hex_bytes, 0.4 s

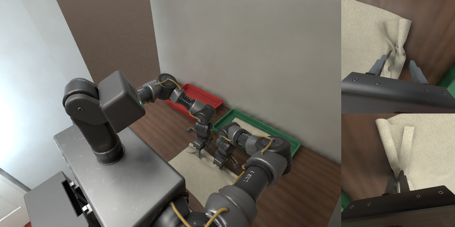R 198 918 519, 0 100 0, -73 0 -69, 9. L 106 891 613, 0 100 0, 73 0 68, 62. Base. Camera 1755, -6 68 73, 100 9 0

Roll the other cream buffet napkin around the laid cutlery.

800800800800800800EC080079872D800800800393800800800
